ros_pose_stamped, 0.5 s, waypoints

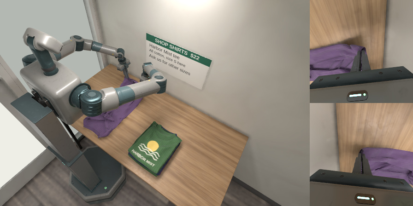R 694 -108 122, 5 14 -99, -100 0 -5, 3. L 695 109 122, 5 -14 -99, 100 -1 5, 5. Base. Camera -227 -797 1319, 53 33 -78, 57 -82 4
right_pose: {position: {x: 0.6939, y: -0.1075, z: 0.1223}, orientation: {x: -0.706, y: 0.705, z: 0.032, w: 0.065}}
right_gripper: {position: 0.0035}
left_pose: {position: {x: 0.6946, y: 0.1089, z: 0.1224}, orientation: {x: 0.709, y: 0.702, z: -0.032, w: 0.067}}
left_gripper: {position: 0.0047}
base: {forward: 0.0000, left: 0.0000, turn_left: 0.000}

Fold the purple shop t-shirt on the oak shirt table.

right_pose: {position: {x: 0.6733, y: -0.1083, z: 0.1651}, orientation: {x: -0.706, y: 0.704, z: 0.018, w: 0.079}}
right_gripper: {position: 0.0000}
left_pose: {position: {x: 0.6745, y: 0.1093, z: 0.1663}, orientation: {x: 0.709, y: 0.701, z: -0.021, w: 0.081}}
left_gripper: {position: 0.0000}
